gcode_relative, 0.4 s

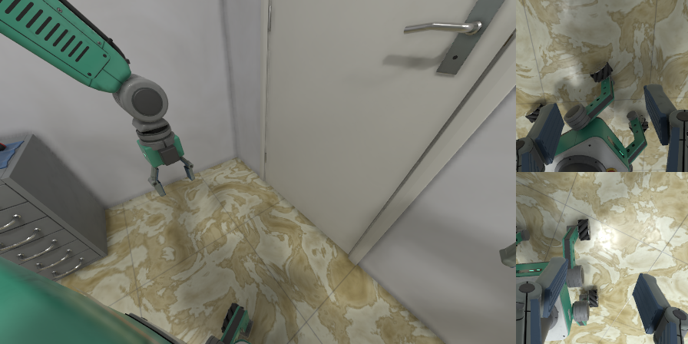R 358 -300 765, 0 0 -100, -30 -95 0, 58. L 338 360 708, -1 0 -100, 93 -36 -1, 69. Base. Head 23 40. Camera 120 32 1024, 70 30 -65, 39 -92 0

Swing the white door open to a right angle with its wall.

T1 G91 G1 X-0.1 Y-0.3 Z-0.1
M100 (base) -12.2 -75.4 -4.3
